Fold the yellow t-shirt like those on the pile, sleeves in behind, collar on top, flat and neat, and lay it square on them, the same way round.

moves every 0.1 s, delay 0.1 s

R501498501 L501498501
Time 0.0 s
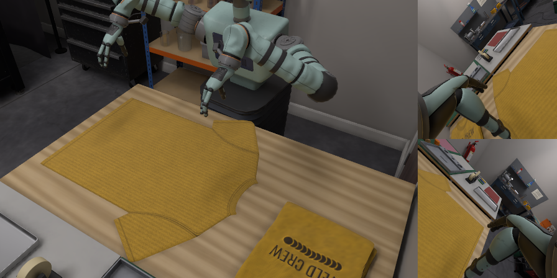C540 R422655537500600500439500420080t513490603i518589604m503590605e416626626 L506656471500600500561500580081t513510603i518411604m503410605e587646480

L507496495501496500500
L518493486502490500500
L525491480503486500500
L526491479503485500500
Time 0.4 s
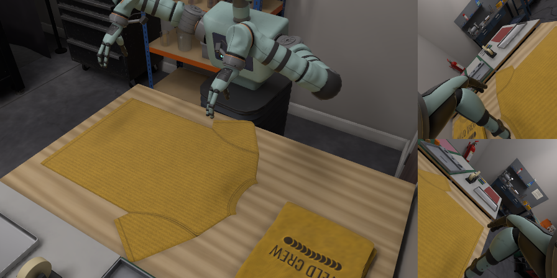C540 R422654537500600500439500420080t513490603i518589604m503590605e416626626 L511654467500600502552498585081t513510603i518411604m503410605e589644481

R501499501 L525491478503485499500
L525491479503485499500
L525490479503485500500
L526490479503485500500
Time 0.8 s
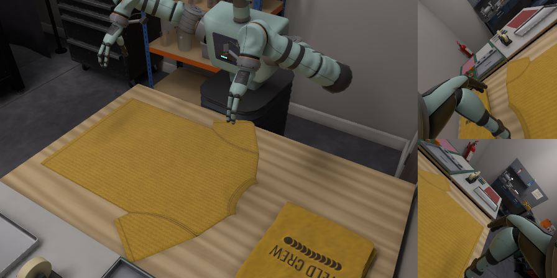C540 R422655537500600500439500420080t513490603i518589604m503590605e416626626 L523651457499600508531493595081t513510603i518411604m503410605e596640483

L526490479503485499500
L525491479503486499500e504497502
L525491479503486499500e501497501
L525491479503485499500
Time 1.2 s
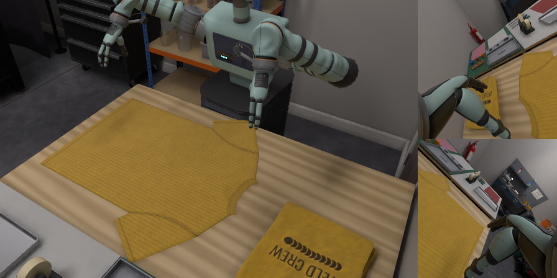C540 R422655537500600500439500420080t513490603i518589604m503590605e416626626 L534648448497599513509487599081t513510603i518411604m503410605e601637485

L525490479503485499500
L525491480503485499500
L525491480502485500500
L525491479502485500500
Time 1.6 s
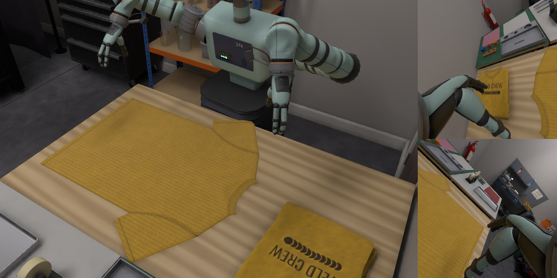C540 R422655537500600500439500420080t513490603i518589604m503590605e416626626 L545644439494598518486482597081t513510603i518411604m503410605e601633487

L525490479503485499500
L525491480503486499500
L525491480502486499500
L525491479502485499500
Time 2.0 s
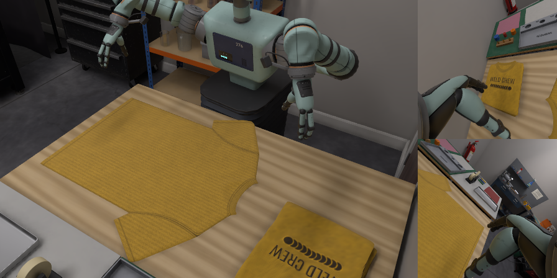C540 R422655537500600500439500420080t513490603i518589604m503590605e416626626 L557641429490597521465477591081t513510603i518411604m503410605e600631487

L518492486502489499500
L508496495
hold
L500498502499500500500
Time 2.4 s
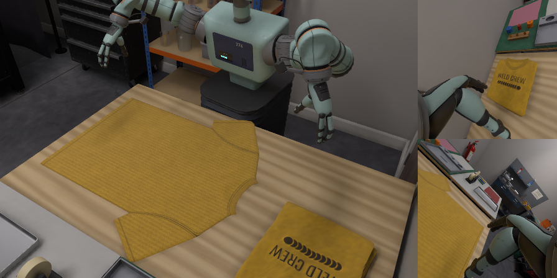C540 R422655537500600500439500420080t513490603i518589604m503590605e416626626 L563639424488597522454475585081t513510603i518411604m503410605e595628487

Lm500501500
L490501503499504500500t500494501i500506501m500506500
L474505505498509500500t500489501i500511501m500512500
L464507505497512500500t500488501i500513501m500512500
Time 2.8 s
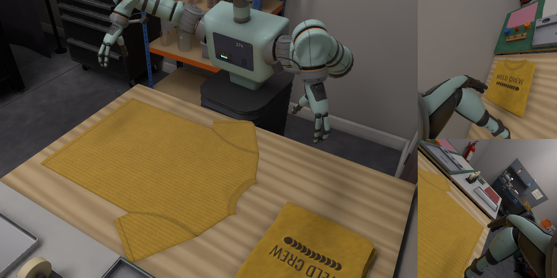C540 R422654537500600500439500420080t513490603i518589604m503590605e416626626 L560639424489597521457476587080t513507604i518415605m503414605e595629486

L461508505496513500500t500488500i500511500m500512500
L462508506496514501500t500489500i500511500m500511500
L463507506496514501500t500496500i500502500m500502500
L463507505497513501500t501485499i500509499m500505499
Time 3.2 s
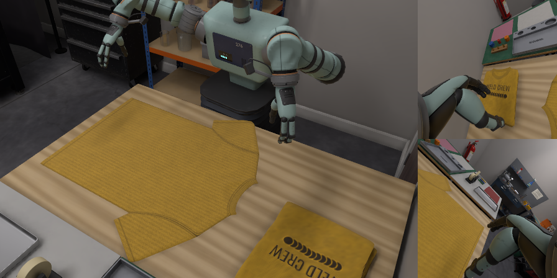C540 R422655537500600500439500420080t513490603i518589604m503590605e416626626 L543644425493598518476481595050t513493605i518430606m504429605e590632484

L463508505497513500500t500497500i500502500m500503500
L463508505496513501500t500490499i500507499m500505499
L463508505496514501500t499503500i500499500m500501500
L463508505497514501500
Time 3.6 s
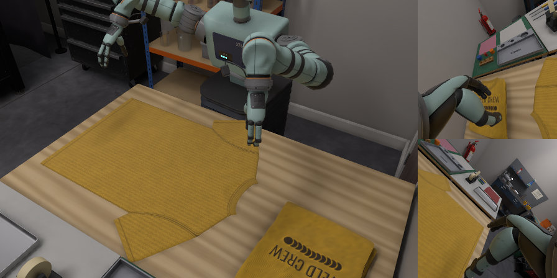C540 R422655537500600500439500420080t513490603i518589604m503590605e416626626 L526648426496599514496486599038t513484604i518435605m504433605e582636482

L463508506497513501500
L463508506496513501500
L464508505496513500500
L464508505496513500500
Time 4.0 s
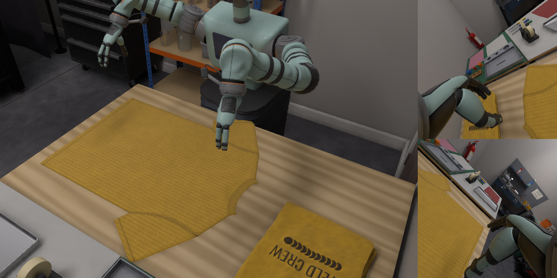C540 R422655537500600500439500420080t513490603i518589604m503590605e416626626 L509652427498600509517491598043t512488604i518433605m504432605e572639481

L463508505496513501500
L463508505496514501500
L464508505496514501500
L464508505497513501500
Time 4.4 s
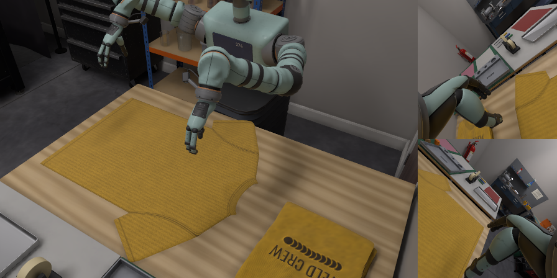C540 R422655537500600500439500420080t513490603i518589604m503590605e416626626 L492656428500600504537496593043t512488604i518433605m504432605e561642483

L464508505497513501500
L474505505497510501500
L490501503
hold
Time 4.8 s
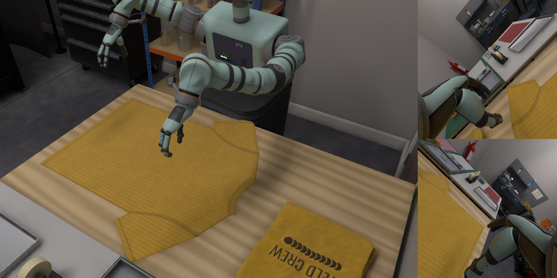C540 R421655537500600500439500420080t513490603i518589604m503590605e416626626 L479660428500600500552500586043t512488604i518433605m504432605e550643486

L503498501
hold
R501499500
R503500499499500497500
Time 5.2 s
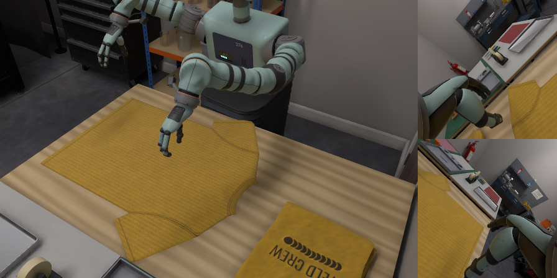C540 R422655537500600500439500420080t513490603i518589604m503590605e416626627 L479660428500600500552500586043t512488604i518433605m504432605e549643486

R507501497498501493500
R511502494497502489500
R516502491495503484500e498505494
R519502489494505479500e498505495
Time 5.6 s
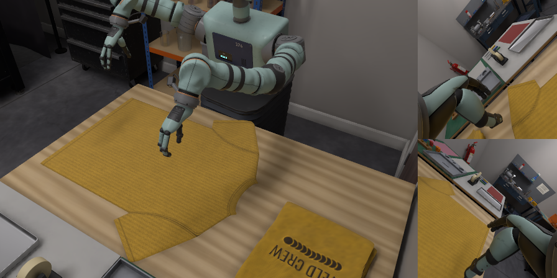C540 R426656534513599497438506422080t513490603i518589604m503590605e415627626 L479660428500600500551500586043t512488604i518433605m504432605e549643486

R522500487493507475500e497507494
R526497485493508470500e496510494
R528493483493510464500e496511493
R527487481493512458500e496512493
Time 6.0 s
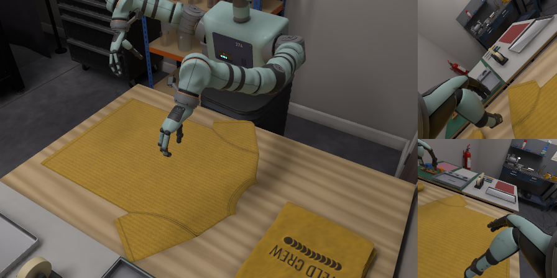C540 R437655528552584485436526427080t513490603i518589604m503590605e414630624 L479660428500600500551500586043t512488604i518433605m504432605e549643486

R524480479493515453500e495516493
R519472478495517449500e495518492
R511465477497519443500e495518492
R499460477499520438500e495520493
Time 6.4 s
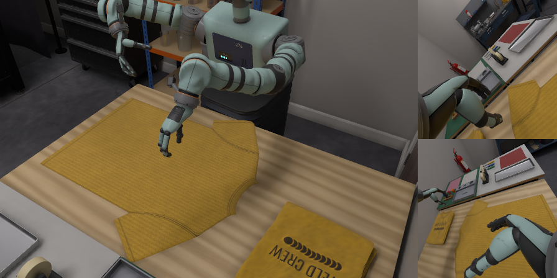C540 R448644518589528464455565439080t513490603i518589604m503590605e413635621 L479660428500600500551500586043t512488604i518433605m504432605e549643486

R484458478501521434500e496521494 Le498497502
R468459478504521429500e496523494
R454465480506520425500e497521494
R446479480509518421500
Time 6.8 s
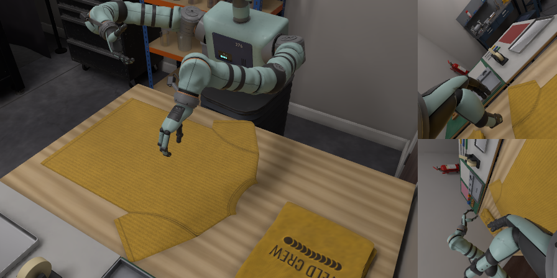C540 R438624506559450437520585451080t513490603i518589604m503590605e411643619 L479660428500600500551500586043t512488604i518433605m504432605e550642486

R442489477511516418500
R440495474511516416500
R438495477507519420500
R440495486503522427500
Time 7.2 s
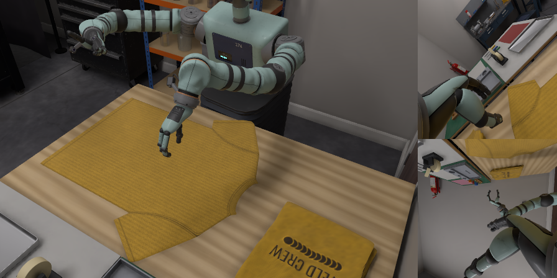C540 R408620494466449421583524449080t513490603i518589604m503590605e411651614 L478660428500600500551500586043t512488604i518433605m504432605e550643486

R445501495502522433500
R454510501502521436500e505502480
R466520504502520439500e505503478
R479527506503519442500e506502479
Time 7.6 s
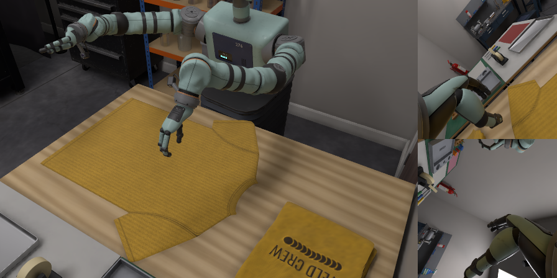C540 R384625492423517439549455426080t513490603i518589604m503590605e412651606 L479659428500600500551500586043t512488604i518433605m504432605e550642486

R489530508505518446500e506500480
R497529512506516453500e505499482
R500528515508515460500e506503483
R500525519510514467500e506503484
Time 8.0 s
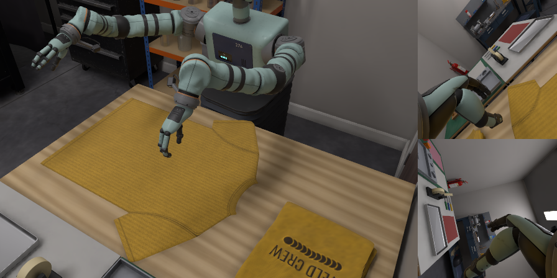C540 R380641496447575462488448415080t513490603i518589604m503590605e415652599 L479660428500600500551500586043t512488604i518433605m504432605e550643486

R501524521511512472500e505503486
R503522520511510477500e505505487
R504519519511508481500e505504488
R505516517510506483500e504502490
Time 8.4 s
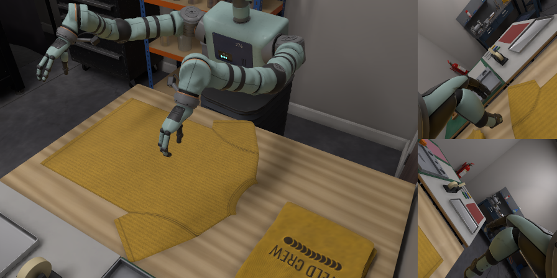C540 R381653505477596483458475413080t513490603i518589604m503590605e416653595 L479660428500600500551500586043t512488604i518433605m504432605e550643486

R506513515509504486500e504502491
R505510513508503489500e504501492
R504507511506502492500e503500493
R504504508504502495500e503501494
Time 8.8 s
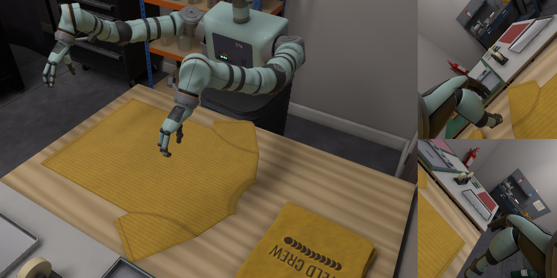C540 R383659511496600497450496414080t513490603i518589604m503590605e417655592 L479660428500600500551500586043t512488604i518433605m504432605e550643486

R503501505502501497500
hold
R502499501
hold
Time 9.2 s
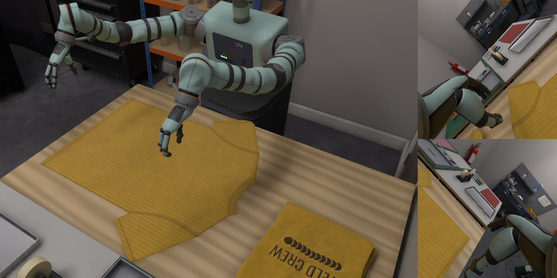C540 R383660513500600500449500414080t513490603i518589604m503590605e418655591 L479660428500600500551500586043t512488604i518433605m504432605e550642486

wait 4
R502497502
R503496502
R502497502
hold
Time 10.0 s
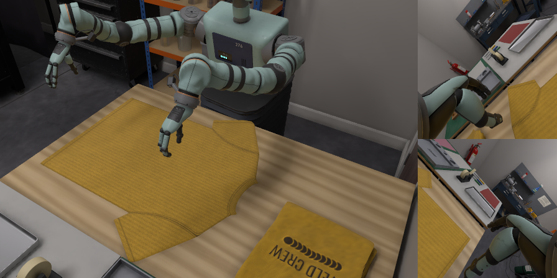C540 R384660513500600500449500414080t513490603i518589604m503590605e418655592 L479660428500600500551500586043t512488604i518433605m504432605e550642486

hold
R502499501 L501500502
R501505500e500507495 L501506501e494510500
R500515500501500500500e497517494 L501515500e493524496
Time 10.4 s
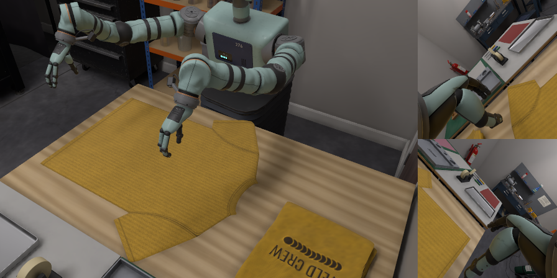C540 R384660513500600500449500414080t513490603i518589604m503590605e418655592 L479660428500600500551500586043t512488604i518433605m504432605e550643486

R500523499e494524496 L500524499501500499500e493533492
R500527498e491529498 L499528499e494538490
R500525500500500499500e491529498 L500526500e496538489
R501519502e491525498 L502519502e497533490
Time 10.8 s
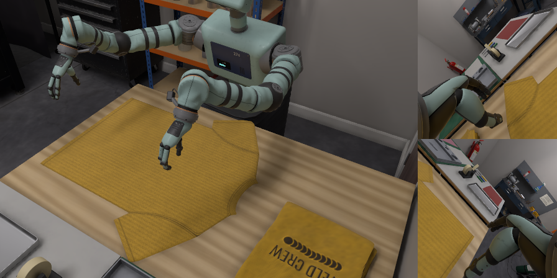C540 R383672512500600501449501414080t513490603i518589604m503590605e415665591 L478672427501600501551499586043t512488604i518433605m504432605e548656483

R502515502e491522498 L503514503e496529491
R503515503e491522498 L503515503e495530491
R502515502e491521499 L502515502e495530491
R502511502e491517499 L502511502e494527491
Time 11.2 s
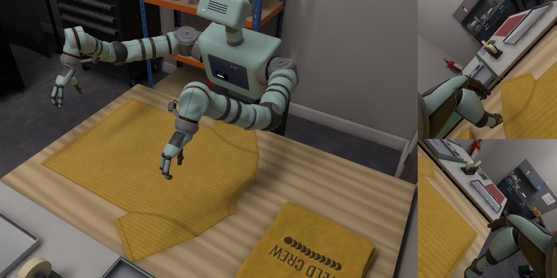C540 R383681513501600501449501414080t513490603i518589604m503590605e410676592 L478681428500600501551499586043t512488604i518433605m504432605e549671478

R503504503499500501500e492511500 L503504503499500501500e495520493
R503495503e497501501 L503495504e496508497
hold
hold
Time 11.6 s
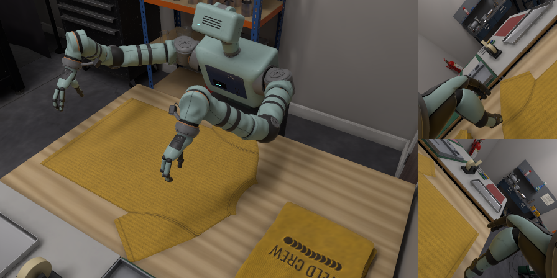C540 R384682513500600500449500414080t513490603i518589604m503590605e407680593 L478682428499600500551501586043t512488604i518433605m504432605e548679474

hold
hold
R500503499 L500504499
R500511499e497508498 L500511499501500499500e495512498
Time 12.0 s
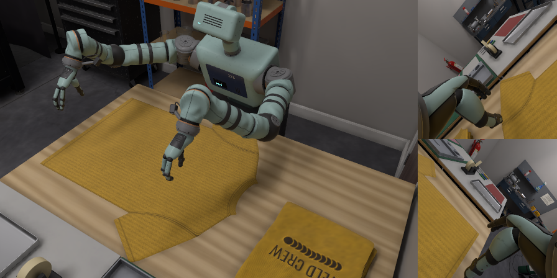C540 R384682513500600500449500414080t513490603i518589604m503590605e407680593 L479682428499600500551500586043t512488604i518433605m504432605e548679474

R500520499501500499500e493517499 L500521500e494525493
R499528499e491524498 L499528499e495534489
R499528499e490525500 L499528499e497533489
R501522501e491522501 L501522501500500500500e499528489
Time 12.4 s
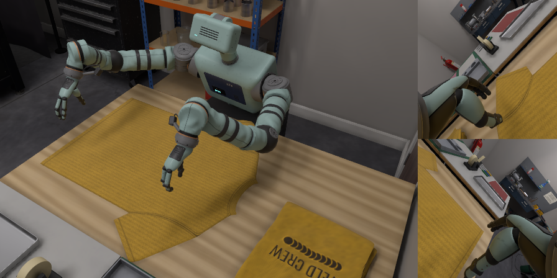C540 R383693512501600501449502414080t513490603i518589604m503590605e404687594 L478693427501600501551499586043t512488604i518433605m504432605e547689471

R503515503e492519500 L503515503e500523489
R503511503e492517498 L504510503e501519489
R503504503499500501500e494514497 L504504503499500501500e501512490
R503496503e497505498 L503496503e502502495
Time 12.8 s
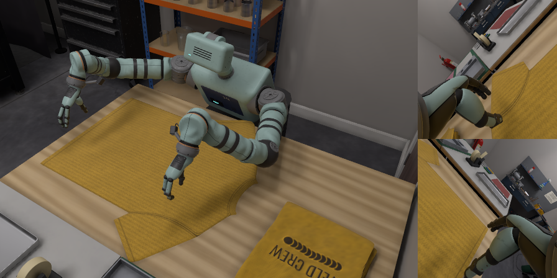C540 R383701513501600501448501414080t513490603i518589604m503590605e400695595 L478701428500600500551500586043t512488604i518433605m504432605e548699466

L503493503e500496499
hold
hold
hold
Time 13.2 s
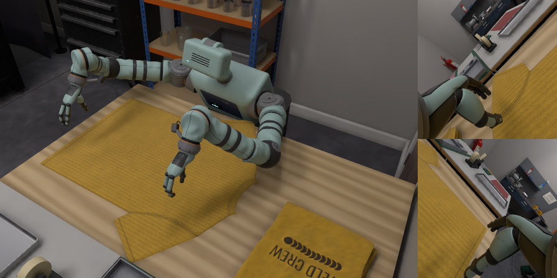C540 R384699514500600500449500414080t513490603i518589604m503590605e399695596 L479699429499600499551501586043t512488604i518433605m504432605e550699465

R494503493t500504501i500497501m500496500 L496504494
R489504488t500509501i500491501m500490500 L493505488
R485506484t500511501i500489501m500488500 L490507484
R483507482t500513500i500488500m500488500 L489509481
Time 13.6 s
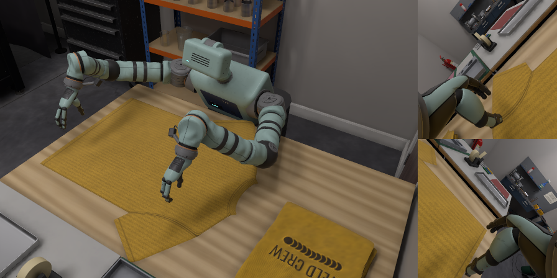C540 R380701510500600500449501414074t513496605i518582606m503583605e400696593 L477701425500600500551500586043t512488604i518433605m504432605e547699465

R482510480t500511500i500490500m500488500 L488511480
R480512479t500511500i500490500m500489500 L487513479
R480515478t500508500i500495500m500496500 L487516479
R481517479t500502500i500499500m500499500 L488518480
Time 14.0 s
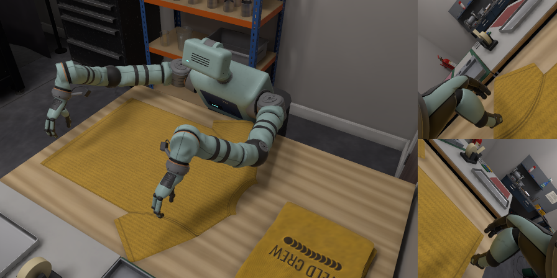C540 R372706500501600501449501414047t513509605i518569606m503569605e402698583 L471707415500600501552500586043t512488604i518433605m504432605e540699467

R482520481t500501500i500499500m500499500 L489521482500500500500
R485522483t500511498i500491499m500495499 L491522484
R488523486t500501500i500498500m500498500 L493522488
R491523489t500506500i500496500m500497500 L495522491
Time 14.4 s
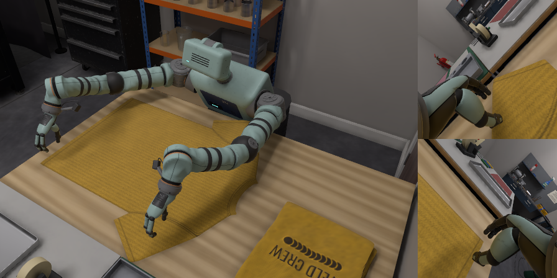C540 R364716491501600501449501414036t513516604i518564605m504566605e406699573 L466716406500600501552499586043t512488604i518433605m504432605e532698470

R494521492t500495500i500503500m500501500 L497520494
R497518496t500496500m500501500 L498516497
R500510499t500496500 L501508500
hold
